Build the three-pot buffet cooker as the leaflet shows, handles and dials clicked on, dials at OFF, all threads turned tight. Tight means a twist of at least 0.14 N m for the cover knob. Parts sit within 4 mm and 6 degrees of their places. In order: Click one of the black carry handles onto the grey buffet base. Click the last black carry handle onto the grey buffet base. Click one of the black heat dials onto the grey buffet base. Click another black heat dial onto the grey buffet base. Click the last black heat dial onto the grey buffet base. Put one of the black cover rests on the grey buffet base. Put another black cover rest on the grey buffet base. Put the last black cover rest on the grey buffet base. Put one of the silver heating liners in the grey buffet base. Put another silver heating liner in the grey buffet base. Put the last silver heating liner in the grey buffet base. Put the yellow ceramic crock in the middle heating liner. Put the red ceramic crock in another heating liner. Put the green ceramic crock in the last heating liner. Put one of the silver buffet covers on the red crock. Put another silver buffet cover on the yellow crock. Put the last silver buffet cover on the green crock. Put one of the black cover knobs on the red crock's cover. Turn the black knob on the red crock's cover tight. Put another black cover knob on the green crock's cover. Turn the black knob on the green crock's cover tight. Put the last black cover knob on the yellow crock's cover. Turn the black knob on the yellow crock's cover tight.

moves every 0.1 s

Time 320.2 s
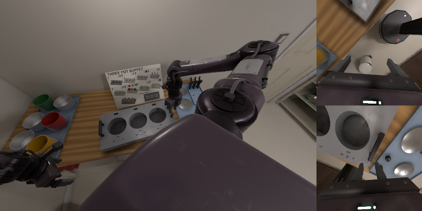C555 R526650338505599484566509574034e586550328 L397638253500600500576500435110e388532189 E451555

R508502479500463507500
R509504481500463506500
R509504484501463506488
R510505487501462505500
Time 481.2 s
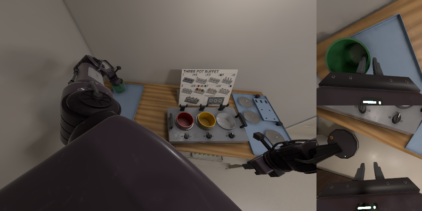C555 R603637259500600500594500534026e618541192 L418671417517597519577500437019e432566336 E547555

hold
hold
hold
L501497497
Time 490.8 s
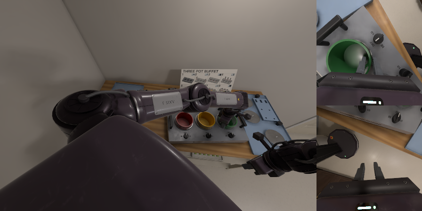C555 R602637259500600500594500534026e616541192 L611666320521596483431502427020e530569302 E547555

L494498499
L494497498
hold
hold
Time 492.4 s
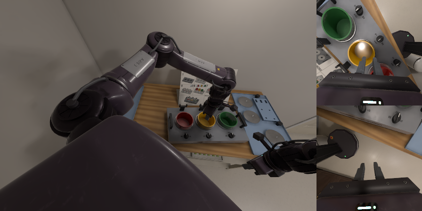C555 R603637259500600500594500534026e617541192 L574643324511599492432502427020e497546339 E547555

L437491507503500506500
L441492506503500505500
L446493506503500505500
L455494505502500505500
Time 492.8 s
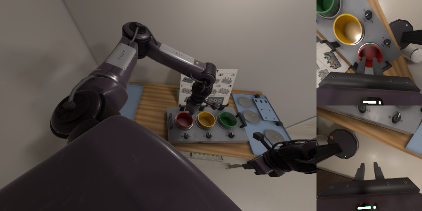C555 R603637259500600500594500534026e617541192 L549639327505600498432502427020e479542345 E547555

L465495503502500504500
L474496502
L483497501501500502500
L491499500
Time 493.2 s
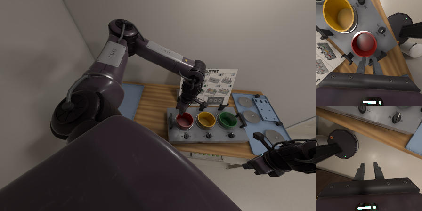C555 R603637259500600500594500534026e617541192 L537637329501600500431501427020e470541346 E547555

hold
L499499499
L499499499
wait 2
L500500499
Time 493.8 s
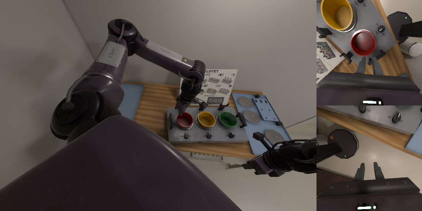C555 R603637259500600500594500534026e617541192 L536637329500600500431500427020e470541346 E547555

L502501500
hold
L501500499
hold
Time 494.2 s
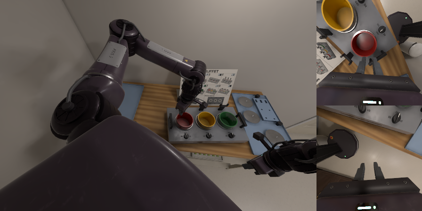C555 R603637259500600500594500534026e617541192 L537638329500600500431500427020e470541346 E547555

hold
hold
B500499502
B500495508
L499499499 B500489515
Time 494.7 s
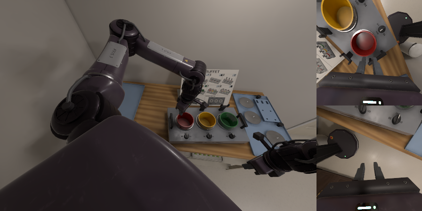C556 R603637259500600500594500534026e617541191 L537638329500600500431500427020e471541346 E547555

B500484522
B501479529
B501474536
B501469543
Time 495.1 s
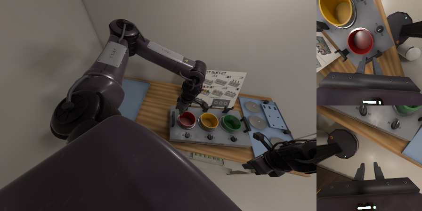C555 R603637259500600500594500534026e616541191 L537637329500600500431500427020e472541347 E547555

B502465549
B502461554
B502458559
B503455565
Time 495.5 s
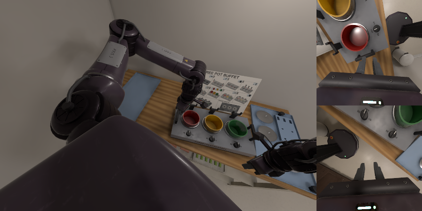C555 R603637259500600500594500534026e615541191 L537637329500600500431500427020e472541348 E547555

B504451569
B504448572
B504447575
B505445578
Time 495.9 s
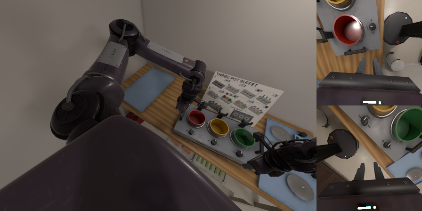C555 R603637259500600500594500534026e614541191 L537637329500600500431500427020e473541349 E547555

B505443580
B504443581
B504443581
B505442580
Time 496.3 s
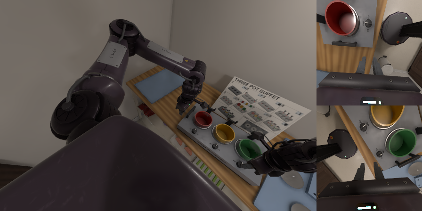C555 R603637259500600500594500534026e614541191 L537637329500600500431500427020e473541349 E547555

B505443579
B505445578
B504446577
B504448573
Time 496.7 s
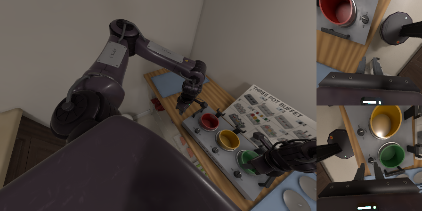C555 R603637259500600500594500534026e614541191 L537637329500600500431500427020e472541349 E547555

B504451569
B503454565
B502457561
B502460556
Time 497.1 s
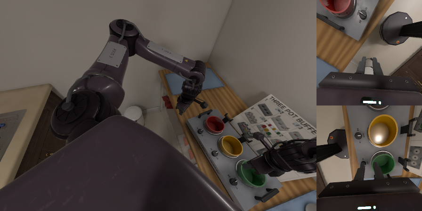C555 R603637259500600500594500534026e615541191 L537637329500600500431500427020e472541348 E547555

B502464550
B502469544
B501473537
B501478531
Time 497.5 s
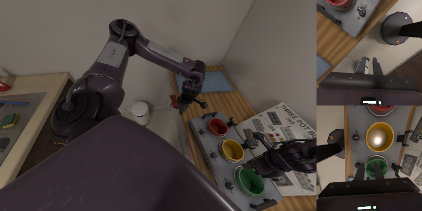C555 R603637259500600500594500534026e615541192 L537637329500600500431500427020e471541347 E547555

B501483524
B500488517
B500494509
hold
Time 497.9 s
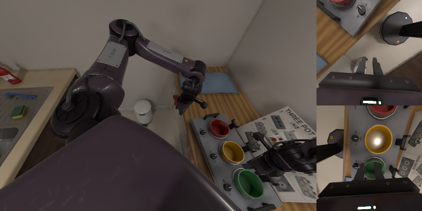C555 R603637259500600500594500534026e616541193 L537637329500600500431500427020e470541346 E547555

hold
hold
hold
hold
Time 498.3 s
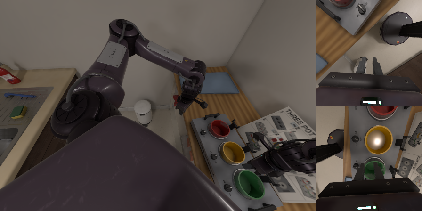C555 R603637259500600500594500534026e617541192 L537637329500600500431500427020e471541346 E547555

hold
E496500
E480500
E455500
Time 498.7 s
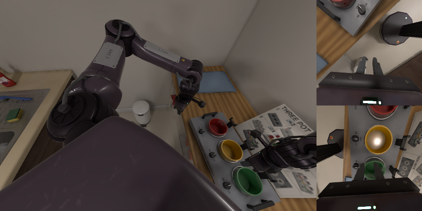C555 R601637264500600500592500539026e618541198 L532637330500600500435500424020e465541344 E544555

E425500
E395500
E371500
E353500
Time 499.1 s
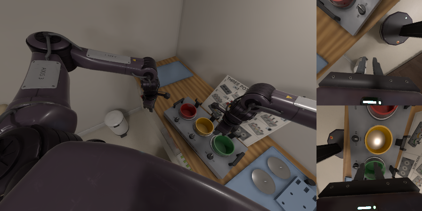C556 R574637305500600500565500576026e620541254 L483637333500600500476500403020e416541315 E517555

E343500
E342500
E349500
E363500
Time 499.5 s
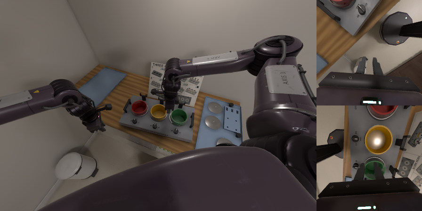C556 R509637334500600500501500600026e576541324 L420637298500600500544500410020e380541241 E477555

E385500
E413500
E446500
hold
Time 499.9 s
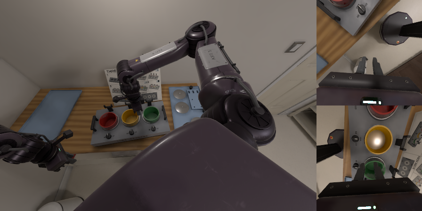C555 R470637330500600500465500594026e537541344 L400637264500600500573500432020e383541197 E456555

hold
hold
hold
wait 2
R510499503500499500497
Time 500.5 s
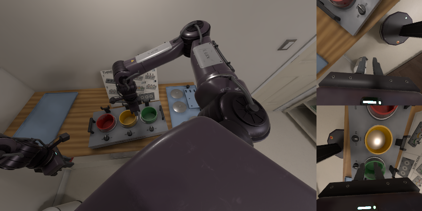C555 R468637329500600500463500593026e534541345 L400637262500600500575500433020e384541195 E455555

R520499507
R533494511500498500500
R544488514500497500500
R549483515500497500500
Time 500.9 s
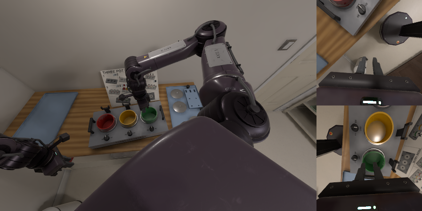C555 R481635334500600500460500592023e550541344 L400638261500600500575500433020e384541194 E455555

R549482514500497500500
R544491511500498500500
R540504508500498500500
R537521507500497499500
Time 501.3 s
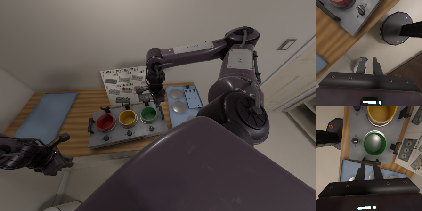C555 R501631340499600500457500590023e572544337 L399637262500600500575500433020e384541195 E455555

R535535505
R534546504500498500500
R532551502
R531551501501498500500
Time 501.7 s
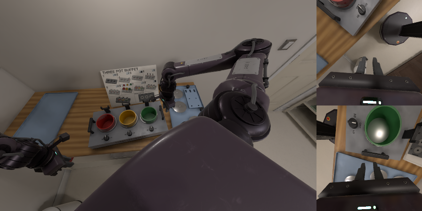C555 R516651342500600499454501589023e582550331 L399637262500600500575500433020e384541195 E455555

R530549501501498500500
R530541500
R529531499501498500500
R528516498
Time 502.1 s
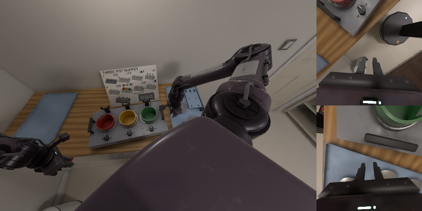C555 R529670342501600500451500587023e585552329 L399637262500600500575500433020e384541195 E455555

R527500498500499501500
R527481497500498501500
R527465497500498500500e531491467 Le501500502
R527453496500498500500
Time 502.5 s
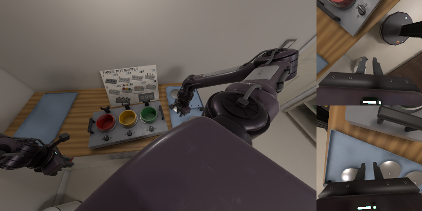C555 R541663342499600500449500586023e597549317 L399637262500600500575500433020e384540194 E455555

R526446496
R523445496500499500500
R523448495
R523456495500499499500e510482473
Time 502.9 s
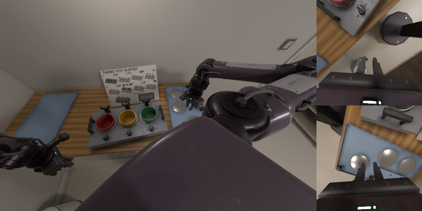C555 R553639341499600500447499585023e608545298 L399637262500600500575500433020e383540195 E455555

R521466495500498499500e505476480
R521481495e503478483
R521496495499499500500e501480487
R521514495e498482495
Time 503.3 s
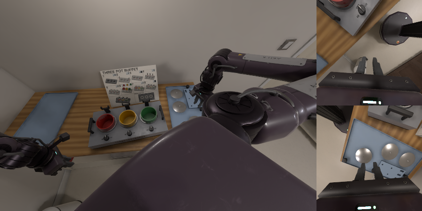C555 R562631339500600500445500584023e610535289 L399638262500600500575500433020e384541195 E455555

R520532494500499500500e499492500
R519546494500498500500e499503508
R517554495
R514554495501499500500
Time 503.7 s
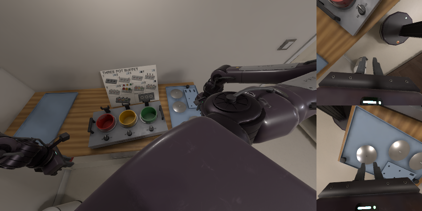C555 R570651337500600499443500582023e608535293 L399637262500600500575500433020e383541195 E455555

R511550495
R508541496
R506532497e494514518
R503523497
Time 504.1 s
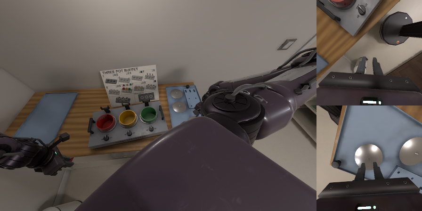C555 R575670336500600500443500582023e605540302 L399638262500600500575500433020e383541195 E455555

R501515498
R501507498
hold
hold
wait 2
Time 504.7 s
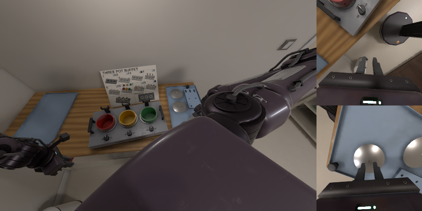C555 R575675336500600500443500582023e604542306 L399638262500600500575500433020e383541195 E455555

R499499499
R498499498
hold
hold
hold
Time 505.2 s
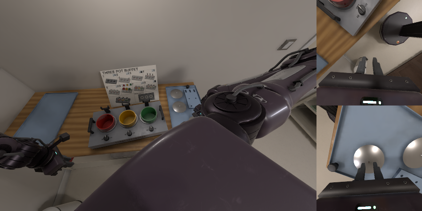C555 R574675336500600500443500582023e604542306 L399638262500600500575500433020e383541195 E455555

R501507499
R502514500
R501514499
R501510499500499500500
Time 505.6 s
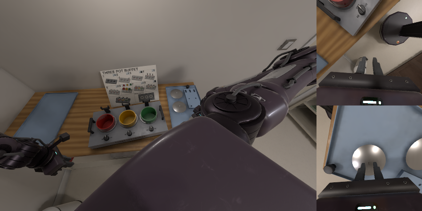C555 R575680336500600500443500582023e602544310 L399638262500600500575500433020e383541195 E455555

R500507499
R500506498e493503510
Re494500508
R500500498
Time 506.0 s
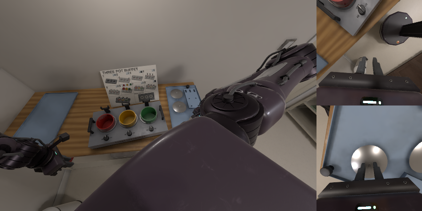C555 R575682336500600500442500582023e599544313 L399637262500600500575500433020e383540195 E455555

hold
R500499499500500500477
hold
hold
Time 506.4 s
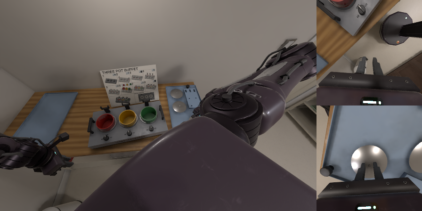C555 R575682336500600500442500582020e599544313 L399637262500600500575500433020e383540195 E455555

hold
hold
hold
R500498499
R500491499
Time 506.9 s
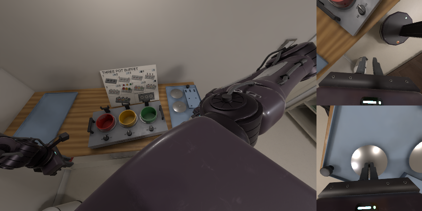C555 R575682336500600500442500582005e599544313 L399637262500600500575500433020e383540195 E455555

R500483499
R500478499
R500475498
R500479498
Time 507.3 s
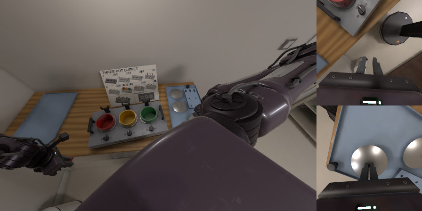C555 R575673336500600500442500582005e603539307 L399637262500600500575500433020e383540195 E455555

R500486499e505497490
R500493499
hold
hold
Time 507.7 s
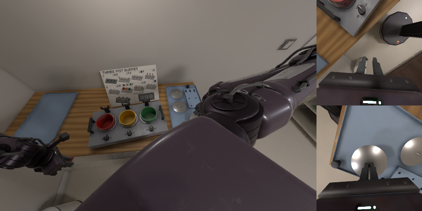C555 R575670336500600500442500582005e604538304 L399637262500600500575500433020e383540195 E455555

hold
R490493498
R479487497
R466481496
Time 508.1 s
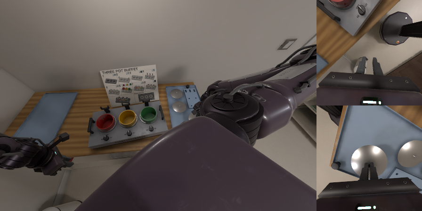C555 R570667336500600500442500582005e604538303 L399637262500600500575500433020e383540195 E455555

R454476496
R446472495
R443472494
R441473495
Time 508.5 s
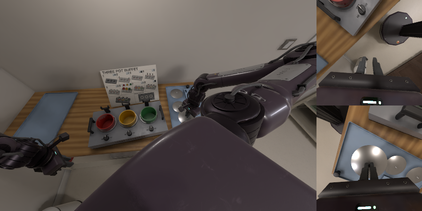C555 R548656334500600500442500582005e602541309 L399637262500600500575500433020e383540195 E455555

R440475495
R439478494
R438482494
R437486494
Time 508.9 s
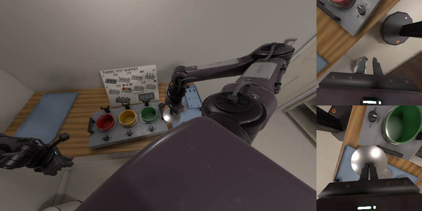C555 R520646332500600500442500582005e589550326 L399637262500600500575500433020e384540195 E455555

R436490494e440516541
R435493494500501500500e433510536
R435496494e429500530
R435498492e427489523
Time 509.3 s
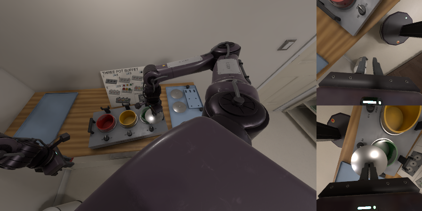C555 R491644330500600499443501582005e561555342 L399638262500600500575500433020e384541195 E455555

R435497494e424483514
R436497494e427486506
R436496494e432488497
R436495494e433489490
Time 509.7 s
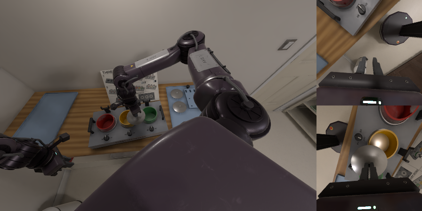C555 R463643328500600500443501582005e529548345 L400637261500600500575500433020e384540195 E455555

R436494494e435487484
R436495494e438492478
R437497495e440499472
R440502495
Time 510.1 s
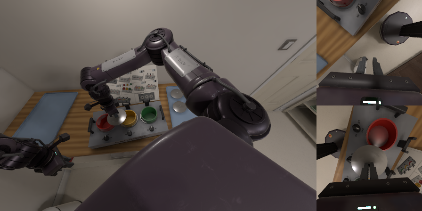C555 R433641326500600499443501582005e502544335 L400637261500600500575500433020e385540195 E455555

R446506495
R457511496
R468514497
R482515498
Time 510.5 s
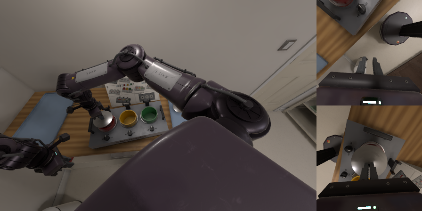C555 R413646324500600499443501582005e483550320 L400638261500600500575500433020e385540195 E455555

R493512500
R500507501
hold
hold
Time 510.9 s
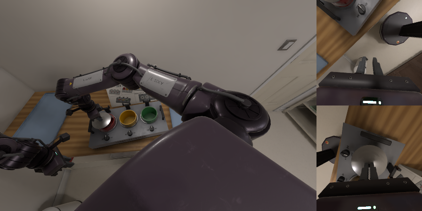C555 R410650324500600500443500582005e480553316 L400637262500600500575500433020e385540195 E455555

hold
hold
hold
R504499499
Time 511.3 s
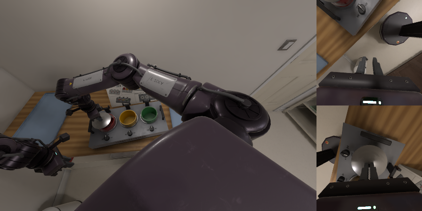C555 R410650324500600500443500582005e480553316 L400638262500600500575500433020e385540195 E455555

R506499500
hold
hold
hold
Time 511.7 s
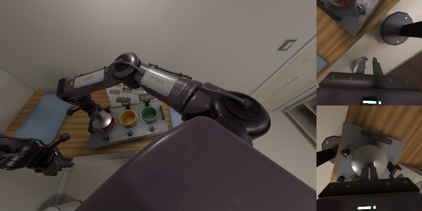C555 R411650324500600500443500582005e480553317 L400638261500600500575500433020e385540195 E455555

R503500500
R507503502
R510507504
R509508504
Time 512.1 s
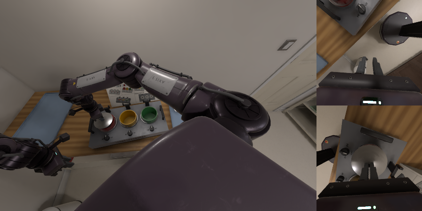C555 R412652326500600500443500582005e482554319 L400638262500600500575500433020e385540195 E455555

R506507502
R504507500
R502506499
R502503499
